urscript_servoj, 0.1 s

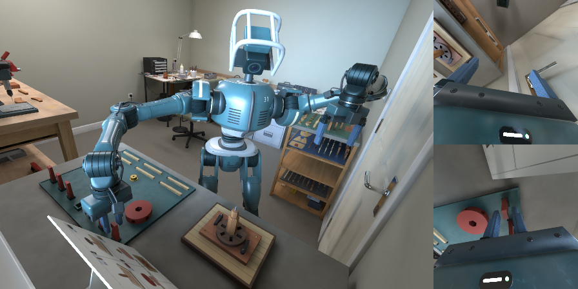R joints 79 61 -80 71 -95 89 -39, 512 -462 76, -1 -1 -100, 75 -66 0, 26. L joints 133 49 -106 105 -59 100 -125, 399 219 320, 0 0 -100, 0 100 0, 110. Torso joints 368. Base. Camera 943 -261 575, -88 15 -46, 11 99 10
servoj([1.3763, 1.0674, -1.3953, 1.2407, -1.6653, 1.5536, -0.6881]) # right
rq_move(195) # right
servoj([2.3145, 0.8514, -1.8437, 1.8270, -1.0324, 1.7408, -2.1862]) # left
rq_move(0) # left
set_torso([0.368])
set_base([0.000, 0.000, 0.0000])

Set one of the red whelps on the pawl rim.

servoj([1.3687, 1.0670, -1.3962, 1.2400, -1.6660, 1.5442, -0.6888]) # right
